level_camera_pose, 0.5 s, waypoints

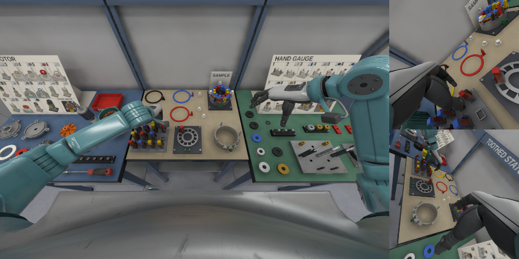R 253 360 279, 0 100 0, -71 0 71, 96, tips 15 -12 123, 21 106 124, 4 106 125. L -164 519 352, 0 100 0, -1 0 -100, 19, tips 15 -23 124, 15 -71 126, 7 -44 72. Base. Camera 612, 0 86 51, 100 0 0
R563590320500600500429500571096t500500500i500500500m500500500 L459630338500600500499500400019t500500500i500500500m500500500 B500500500

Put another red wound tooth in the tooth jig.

L459630338500600500500500400019i500501500m499500502
